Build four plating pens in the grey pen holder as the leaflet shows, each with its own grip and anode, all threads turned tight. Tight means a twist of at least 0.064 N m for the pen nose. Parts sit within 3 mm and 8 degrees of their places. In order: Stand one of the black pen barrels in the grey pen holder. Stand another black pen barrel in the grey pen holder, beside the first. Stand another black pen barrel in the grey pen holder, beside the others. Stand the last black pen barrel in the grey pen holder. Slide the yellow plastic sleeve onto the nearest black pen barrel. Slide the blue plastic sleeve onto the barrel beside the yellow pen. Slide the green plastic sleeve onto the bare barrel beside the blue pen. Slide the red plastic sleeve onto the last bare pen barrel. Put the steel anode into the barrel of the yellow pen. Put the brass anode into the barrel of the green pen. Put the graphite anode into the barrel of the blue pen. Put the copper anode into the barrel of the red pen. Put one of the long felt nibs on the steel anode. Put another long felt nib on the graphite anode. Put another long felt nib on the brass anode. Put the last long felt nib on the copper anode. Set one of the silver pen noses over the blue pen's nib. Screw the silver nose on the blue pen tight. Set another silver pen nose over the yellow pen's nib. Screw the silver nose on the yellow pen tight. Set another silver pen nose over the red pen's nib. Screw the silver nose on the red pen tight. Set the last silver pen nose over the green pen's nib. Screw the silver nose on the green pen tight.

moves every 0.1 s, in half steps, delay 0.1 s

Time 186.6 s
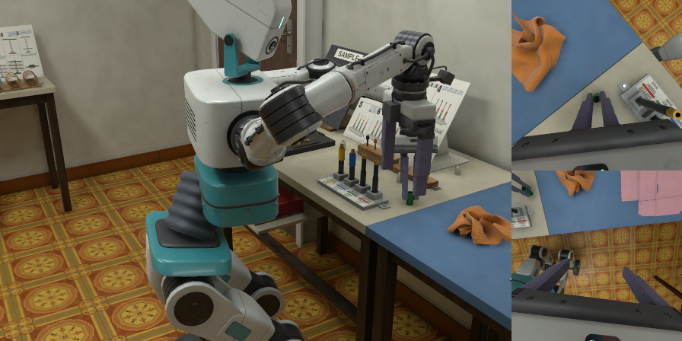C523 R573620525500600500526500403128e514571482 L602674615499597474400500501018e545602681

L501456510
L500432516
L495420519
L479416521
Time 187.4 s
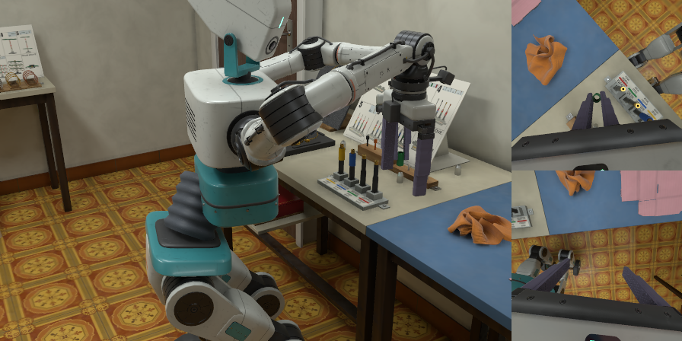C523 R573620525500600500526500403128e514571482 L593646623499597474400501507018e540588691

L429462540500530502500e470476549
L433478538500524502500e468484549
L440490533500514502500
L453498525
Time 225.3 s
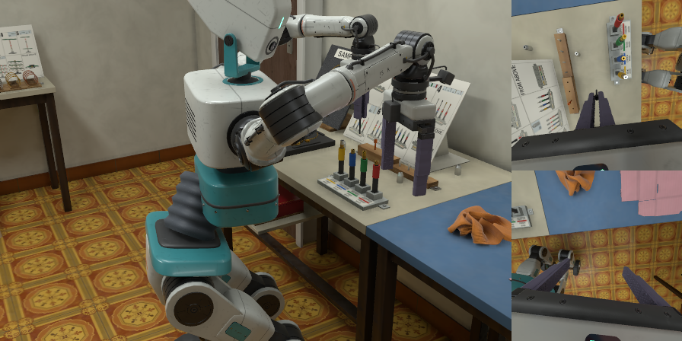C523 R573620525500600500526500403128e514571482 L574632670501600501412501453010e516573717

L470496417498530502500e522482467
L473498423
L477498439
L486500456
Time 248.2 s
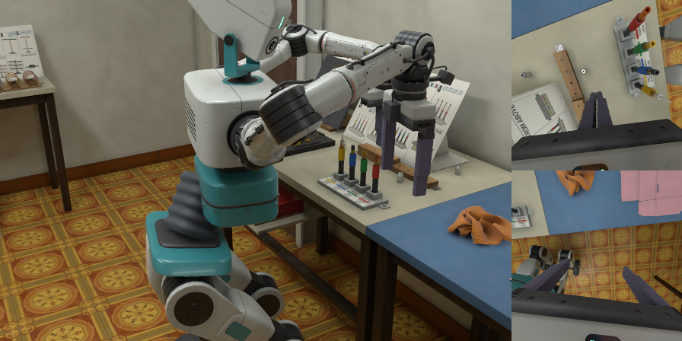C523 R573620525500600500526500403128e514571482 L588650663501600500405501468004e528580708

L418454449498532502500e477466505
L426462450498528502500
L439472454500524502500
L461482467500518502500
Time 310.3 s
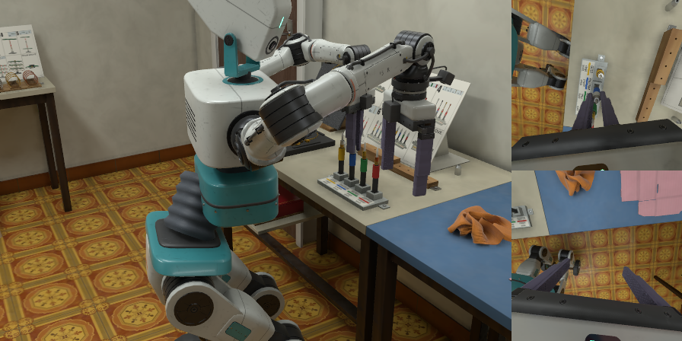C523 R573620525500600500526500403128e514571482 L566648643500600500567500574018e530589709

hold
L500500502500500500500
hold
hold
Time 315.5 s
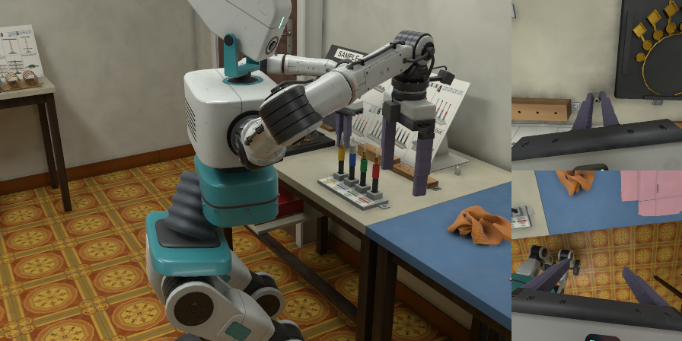C523 R573620525500600500526500403128e514571482 L570676724500600500436500577018e496605738

L497444476500472500500e502476498
L495436464500458502500e505470495
L494432456500450502500
L491432451498446500500
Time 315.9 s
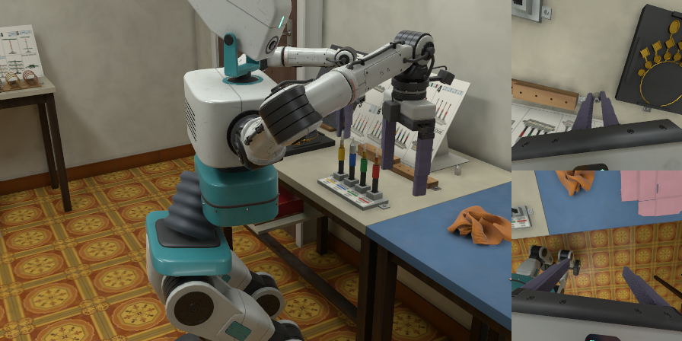C523 R573620525500600500526500403128e514570482 L569663719500600500419500559018e496600738

L491434447498446500500
L492438443500446500500
L491444439500446502500
L489448437498446500500
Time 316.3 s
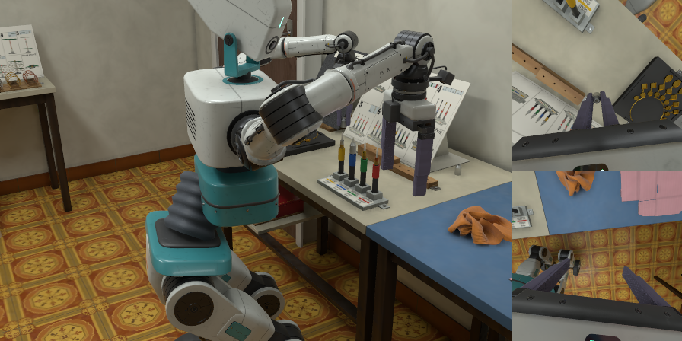C523 R573620525500600500526500403128e514570482 L567649707501600501402500521018e498595736

L489452433498446500500e518466483
L488458429498446500500
L489464425500446500500
L489470423500446500500
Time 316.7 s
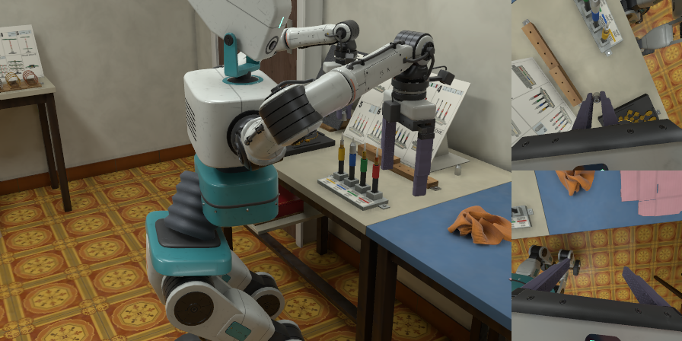C523 R573620525500600500526500403128e514570482 L565639691500600500402500481018e502588732

L487476421498446500500
L487482419498446500500
L487488419498446500500e528466466
L489490419498448500500
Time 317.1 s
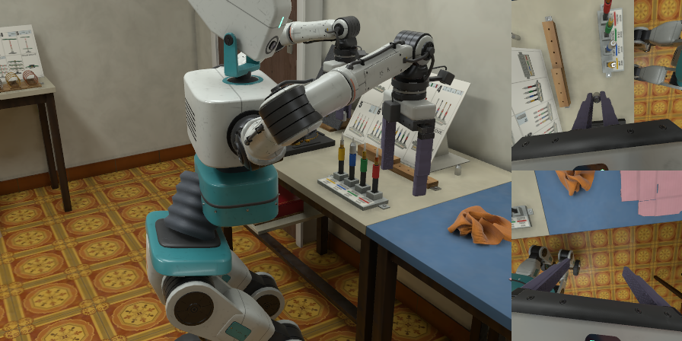C523 R573620525500600500526500403128e514570482 L562634674500600501418500443018e509582727

L489494425498452500500
L491498433498456500500
L491500449500466500500
L493500465500476500500
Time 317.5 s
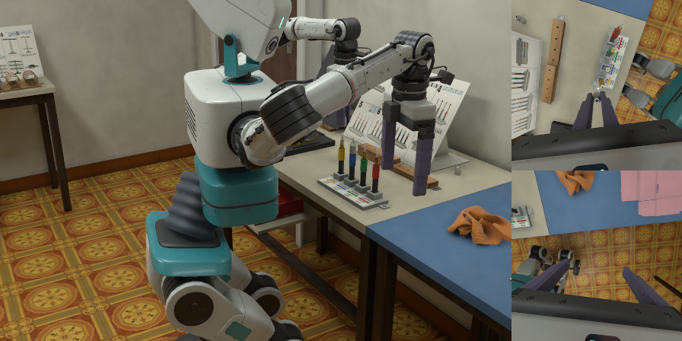C523 R573620525500600500526500403128e514570482 L560633657500600501444500417018e516574717

L497500482498486500500
hold
hold
L500500500
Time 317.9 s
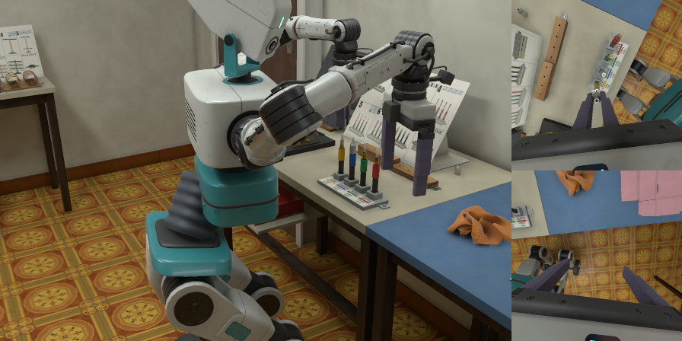C523 R573620525500600500526500403128e514571482 L559633655500600500449500414018e517573716

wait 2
L500508498
L502518498
L502526500
L500528500
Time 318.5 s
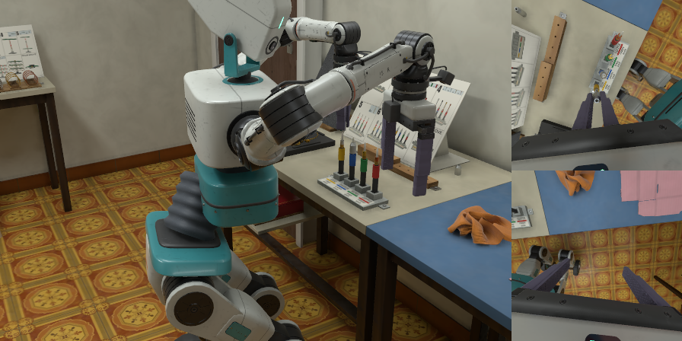C523 R573620525500600500526500403128e514571482 L560635655500600500449500414018e517574716

L498528500
L500528500
L500524500
L500520500
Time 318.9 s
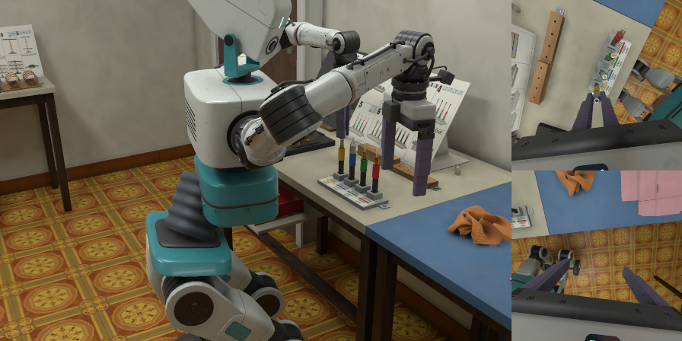C523 R573620525500600500526500403128e514571482 L559642655500600500449500414018e518577717

L500518500
L500520502
L500518502
L500514500
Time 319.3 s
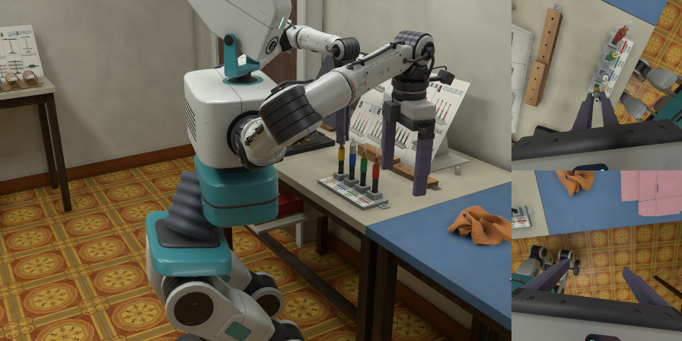C523 R573620525500600500526500403128e514571482 L559646655500600500449500414018e518579718

hold
hold
L500504500500530500500e500500500
L500504500500564500500
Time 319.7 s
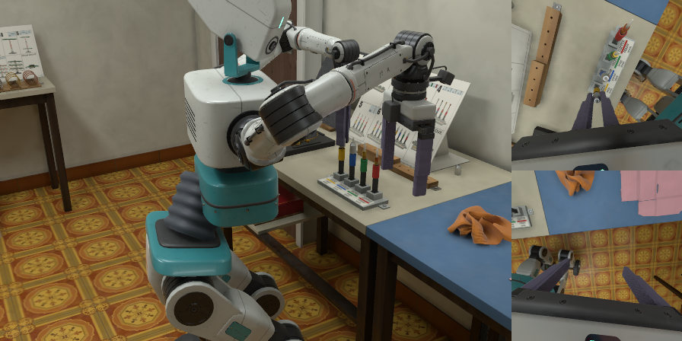C523 R573620525500600500526500403128e514571482 L559647655500600500447500415018e519580718

L500504500500586500500
L500504500500598500500
L500504500500602500500e505516503
L502504500500604500500
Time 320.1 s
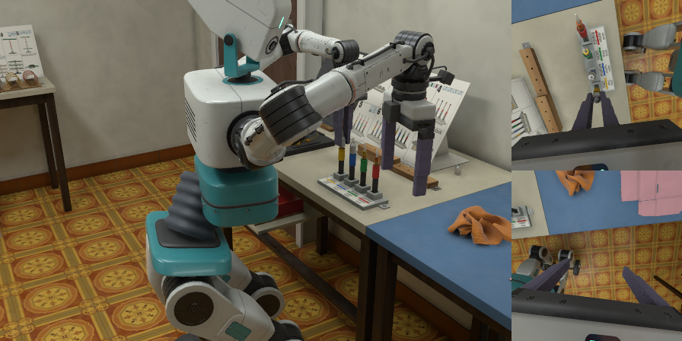C523 R573620525500600500526500403128e514571482 L559647655500600500406500466018e520582718

L502504500500604500500
L500504500500604500500
L500504500500604500500
L500504500500604500500e504514501
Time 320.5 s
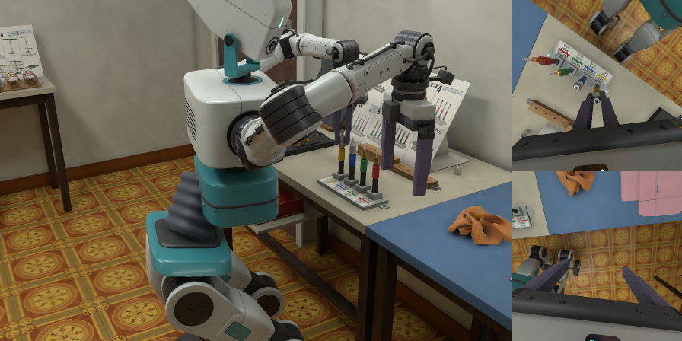C523 R573620525500600500526500403128e514571482 L559647655500600500409500541018e521586719

L502504500500606500500
L502504500500606500500
L502504500500604500500
L500504500500604500500e502512502
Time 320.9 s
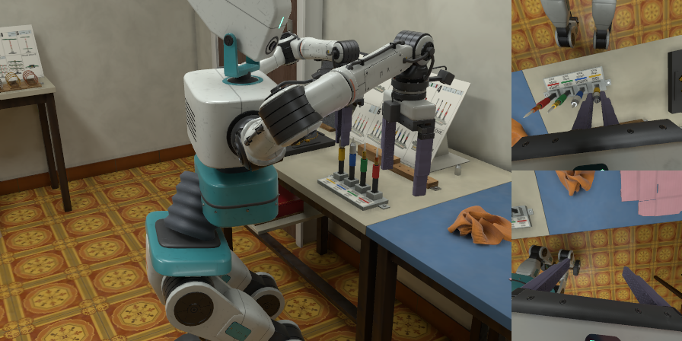C523 R573620525500600500526500403128e514571482 L559647655500600500474500597018e523591719

L500504500500604498500
L500504500500602500500
L502504500500592500500
L502504500500576500510
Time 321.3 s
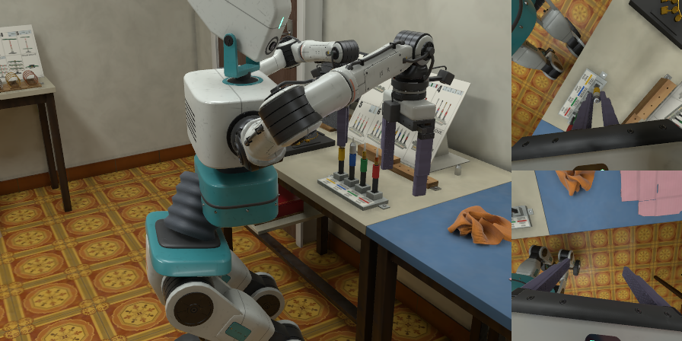C523 R573620525500600500526500403128e514571482 L559647655500600500539500592018e523593719

L500502500500544500508
L500502500500516500500
hold
L500500500500494500500
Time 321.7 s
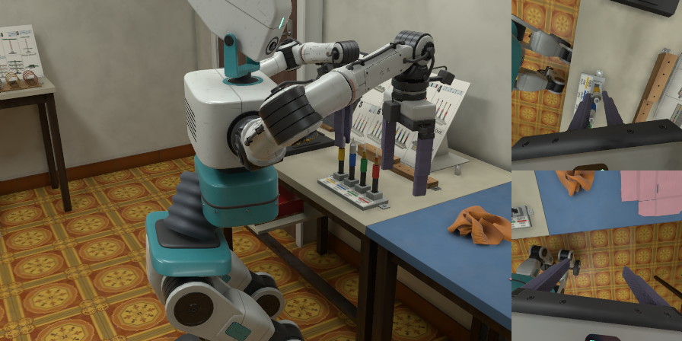C523 R573620525500600500526500403128e514571482 L559647655500600500563500578026e524595719

L500500500500468500500e498492500
L500500500500438500500
L500500500500414500500
L500500500500398500500e494482501
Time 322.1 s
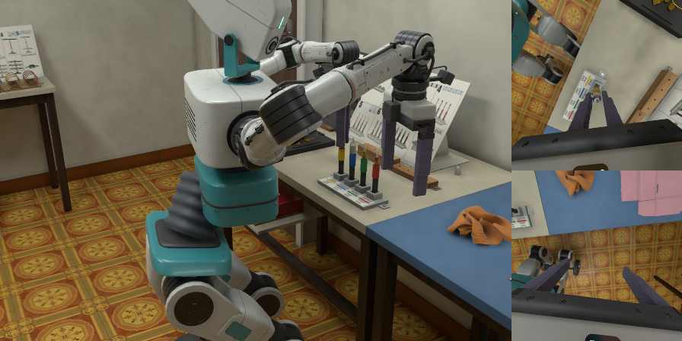C523 R573620525500600500526500403128e514571482 L559648655500600500534500594026e523594719

L500500500500392500500
L500500500500392498500
L500500500500392500500
L500500500500392500500e494480499
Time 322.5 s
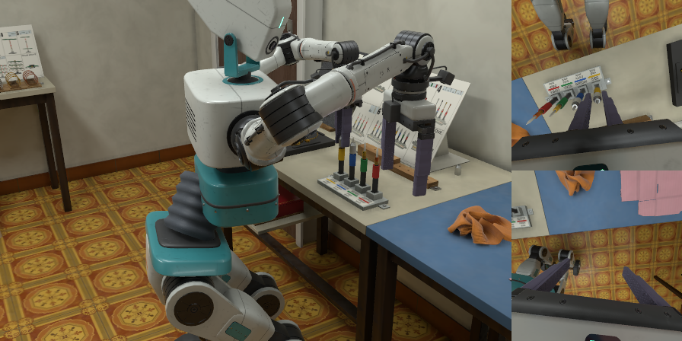C523 R573620525500600500526500403128e514571482 L559648655500600500456500590026e522590719

L500500500500392500500
L500500500498392500500
L500500500498392498500
L500500500500392500500e492478499
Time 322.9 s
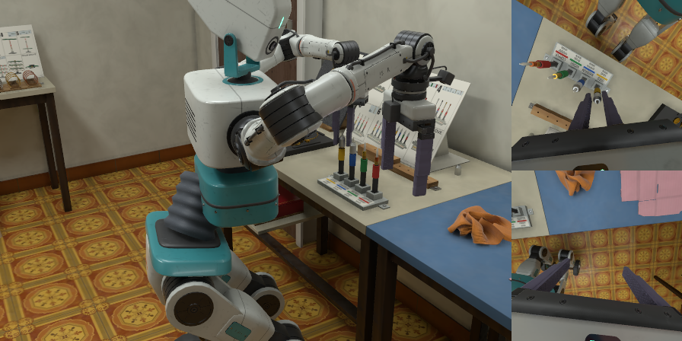C523 R573620525500600500526500403128e514571482 L560648655500600500404500529026e521587719

L500498500500394500500
L500500500500394500500
L500500500500392500500
L500500500500392498500e492478497
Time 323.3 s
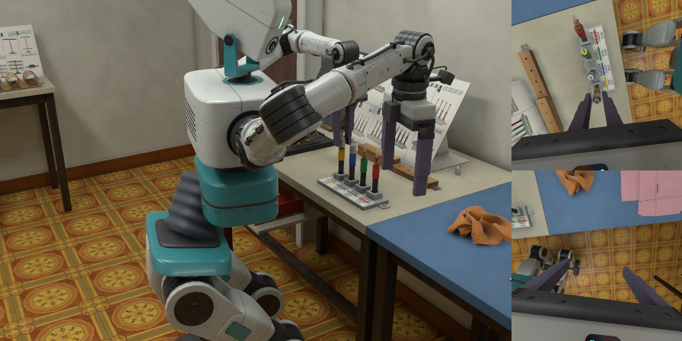C523 R573620525500600500526500403128e514571482 L559648655500600500419500442026e520582718

L500500500500392500500
L500500500500392500500
L500500500500392500500e491476495
L500500500500392498500
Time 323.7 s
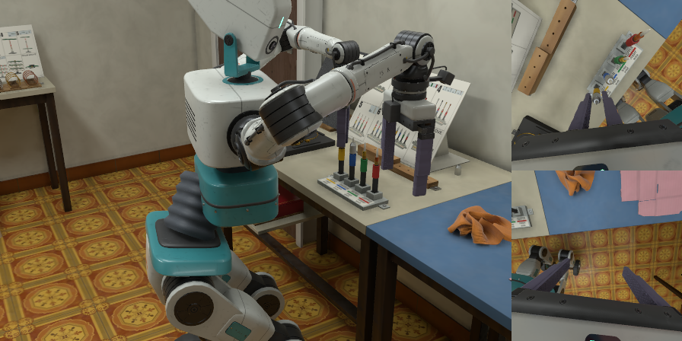C523 R573620525500600500526500403128e514570482 L559648655500600500487500401026e518577717

L500500500500392500500
L500500500500392500500
L500498500500392500500e490474489
L500500498500392500500
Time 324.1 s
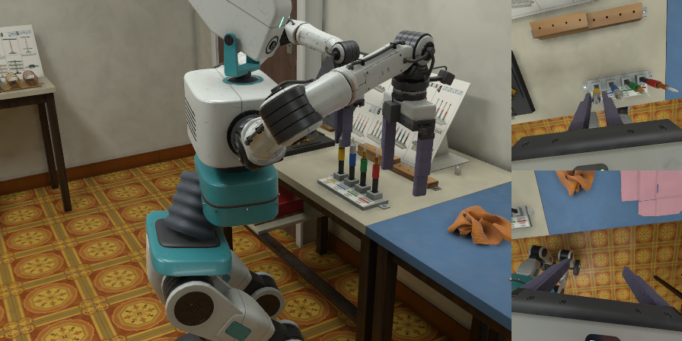C523 R573620525500600500526500403128e514570482 L559648655500600500556500417026e517573716

L500500500500392500500
L500500500500396500500
L500500500500406500500e490474487
L500500500500424500500
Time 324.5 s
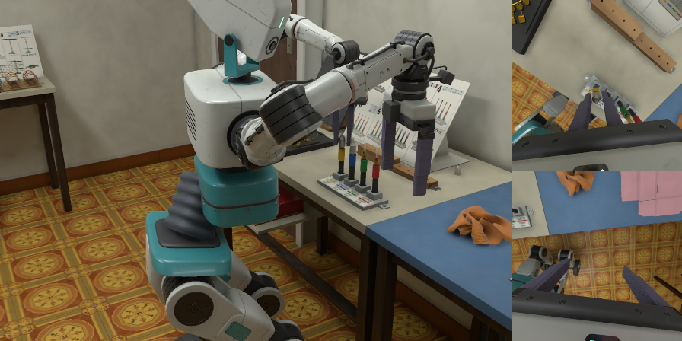C523 R573620525500600500526500403128e514571482 L559648655500600500598500481026e515568714

L500500500500456500500
hold
L500500500500498500500
L500500500500500500474
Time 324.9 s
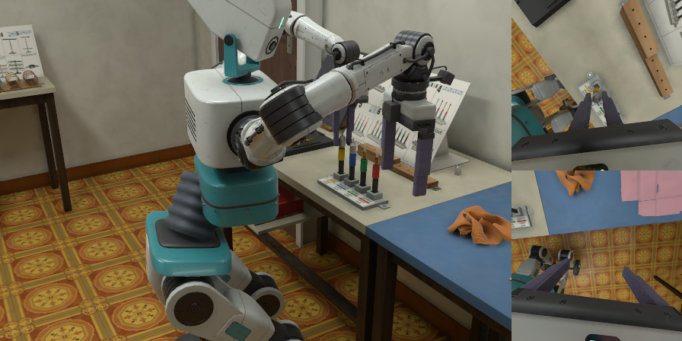C523 R573620525500600500526500403128e514571482 L559648655500600500600500509026e514565712

hold
hold
hold
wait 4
L500500500500532500500
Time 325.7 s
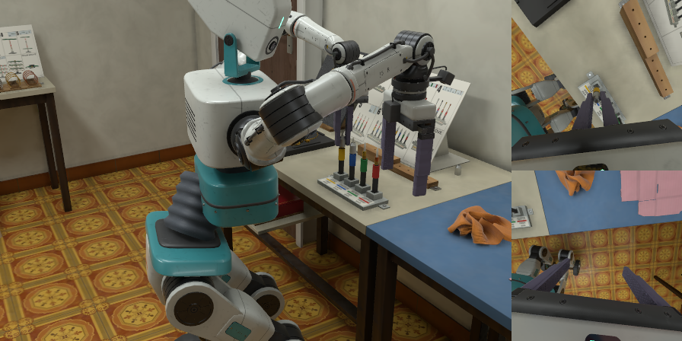C523 R573620525500600500526500403128e514571482 L559648655500600500600500509018e514565712

L500500500500564500500
L500500500500586500500
L500500500500600500500
L500500500500604500500e508522511
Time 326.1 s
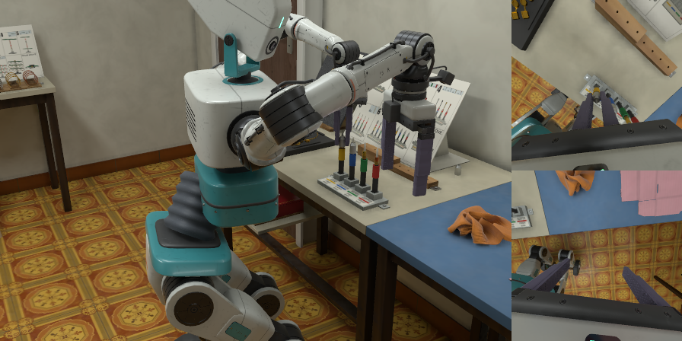C523 R573620525500600500526500403128e514571482 L559648655500600500595500469018e515568714

L502500500500606500500
L502500500500606500500
L502500500500606498500
L500500500498606498500e503520510
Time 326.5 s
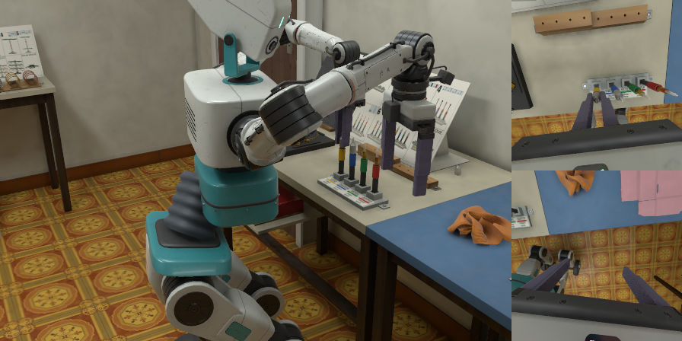C523 R573620525500600500526500403128e514571482 L559648655499600501544501410018e517574716

L500500500500606500500
L500500500500606500500
L500500500500606500500
L500500500500606500500e505518505
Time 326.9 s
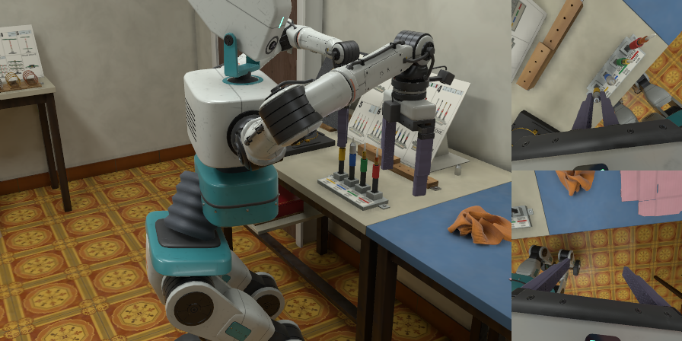C523 R573620525500600500526500403128e514571482 L559648655500600500465500406018e519579717

L500500500500606500500
L500500500500606500500
L500500500500606500500e505516503
L502500500500604500500
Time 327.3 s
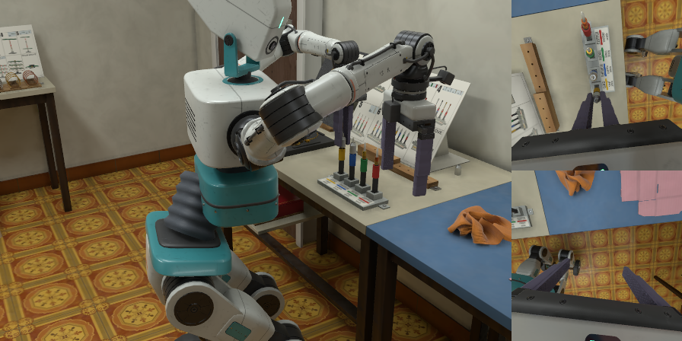C523 R573620525500600500526500403128e514571482 L559648655500600500408500460018e520583719

L502500500500604500500
L502500500500606500500
L500500500500606500500e504512501
L500502500500606498500
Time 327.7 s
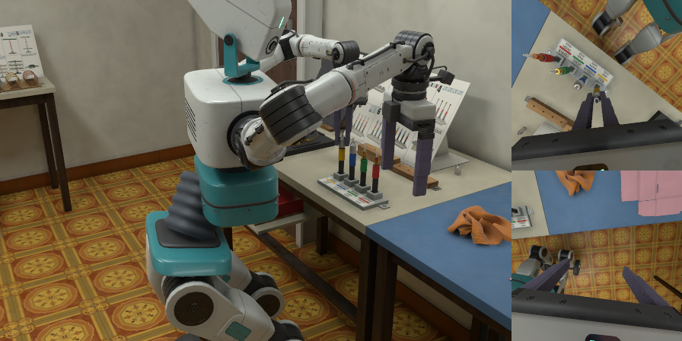C523 R573620525500600500526500403128e514571482 L559648655500600500407500537018e521587719

L500500500500606498500
L502500500500606500500
L502500500500606500500e506512497
L500500500500606498500
